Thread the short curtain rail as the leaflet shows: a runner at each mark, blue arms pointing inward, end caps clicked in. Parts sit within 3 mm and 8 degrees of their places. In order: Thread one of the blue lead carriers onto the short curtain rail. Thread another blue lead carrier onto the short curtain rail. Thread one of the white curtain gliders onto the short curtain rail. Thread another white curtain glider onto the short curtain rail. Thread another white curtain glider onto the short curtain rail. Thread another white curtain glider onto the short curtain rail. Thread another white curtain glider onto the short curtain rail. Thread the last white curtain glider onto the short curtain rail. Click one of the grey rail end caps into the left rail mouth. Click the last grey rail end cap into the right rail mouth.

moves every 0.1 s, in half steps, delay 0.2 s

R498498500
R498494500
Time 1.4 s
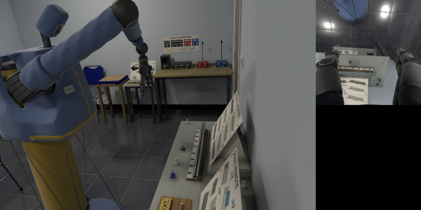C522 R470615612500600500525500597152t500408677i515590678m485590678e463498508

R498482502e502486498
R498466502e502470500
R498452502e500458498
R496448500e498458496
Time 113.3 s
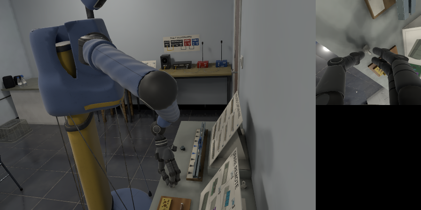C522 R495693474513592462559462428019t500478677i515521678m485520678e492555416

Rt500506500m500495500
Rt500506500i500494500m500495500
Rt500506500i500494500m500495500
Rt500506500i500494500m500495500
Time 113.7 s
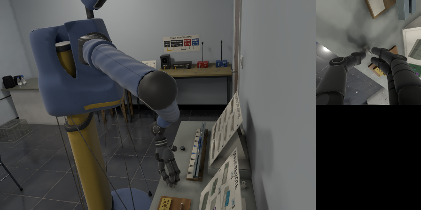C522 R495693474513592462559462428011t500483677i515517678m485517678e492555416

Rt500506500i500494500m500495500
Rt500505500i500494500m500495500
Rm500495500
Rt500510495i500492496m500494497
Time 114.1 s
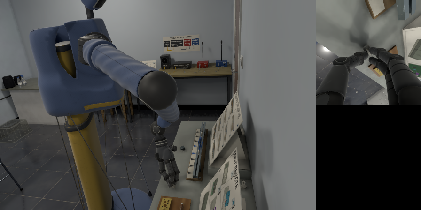C522 R495693474513592462559462428000t500490677i515510679m485511678e492555416

Rt500519489i500485492m500487493
Rt500526484i500479488m500483490
R499494503t500523486i500481490m500485492
R499480503i500481490m500485493
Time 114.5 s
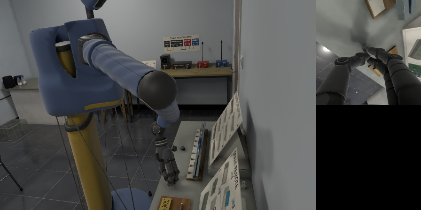C522 R495693474513592463559462428000t500495675i515507678m485505676e492555416

R503462501e487474488
R526444496500506500500
R558436489500514500500
R585446482500522500500
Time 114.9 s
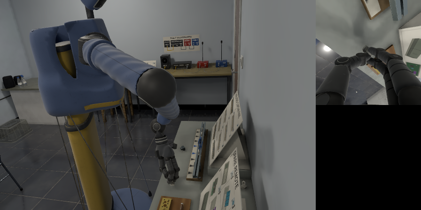C522 R496688474513592463559462428000t500496674i515507677m485504675e491553415

R600466477498526501500
R594488483498524501500e521480511
R572504492497518499500e527492515
R541512501e522502513
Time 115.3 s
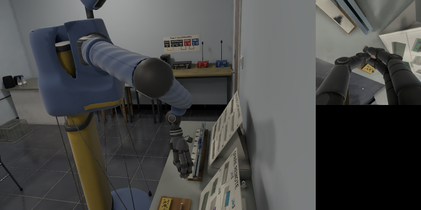C522 R514679470507592461546463420000t500496674i515507677m485504675e490545413

R515516505e514506509
R500510506e503508503
hold
hold
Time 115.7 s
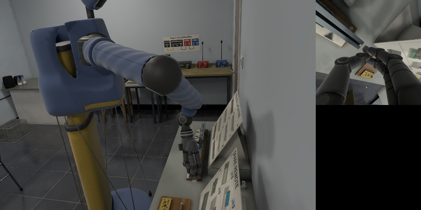C522 R522682470505592460542462417000t500496674i515507677m485504675e496544417

hold
R500498511499500498500e500510500
R503498518499502496500
R503498518497500497500
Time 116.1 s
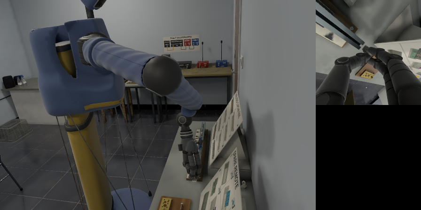C522 R522682470505592460542462417000t500496674i515507677m485504675e496545417

R504496516
R500498511e512496508
R498496507e508488505
Re505486502
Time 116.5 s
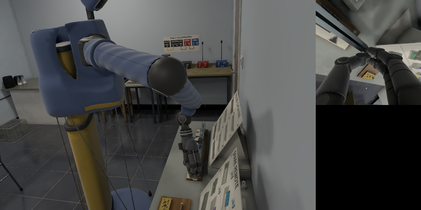C522 R523682473507591459541460418000t500496674i515507677m485504675e500547420

R499494503
R499496503e499492498
R500498504e502492499
R498500505
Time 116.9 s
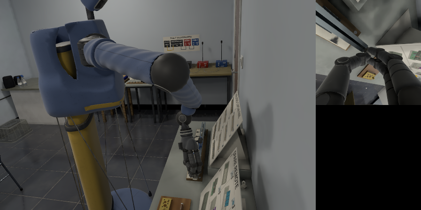C522 R523682473507591459541460418000t500496674i515507677m485504675e502544422

R497500503
R496498501506502498500
R498496501511502496500
R496496500514500497500e433504453
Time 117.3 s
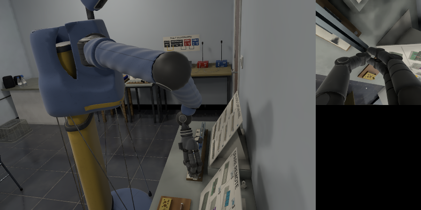C522 R523683474507591459541460418000t500496674i515507677m485504675e504543423

R496498501514498497500
R497498503516500496500
R500498504513500495500
R499498503509500496500
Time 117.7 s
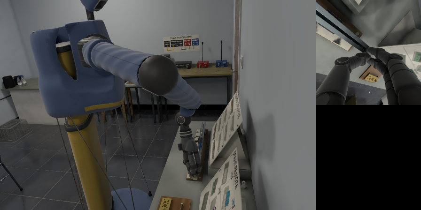C522 R523683474509594468540467414000t500496674i515507677m485504675e493544415

hold
hold
R500498506
R500498511
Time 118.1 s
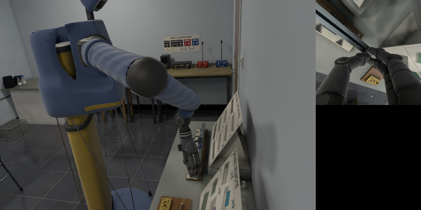C522 R523683474510596473539471413000t500496674i515507677m485504675e486543411

R501498513
R501498513
R501498515
R503498518498500501500
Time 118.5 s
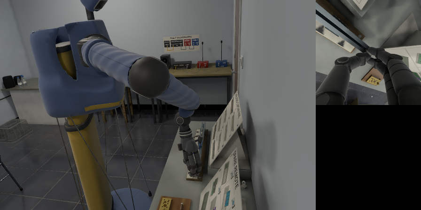C522 R524683476511596473539471412000t500496674i515507677m485504675e487543411

R506498526491500504500
R507498534484500504500
R509496541479500506500
R512496547479500506500
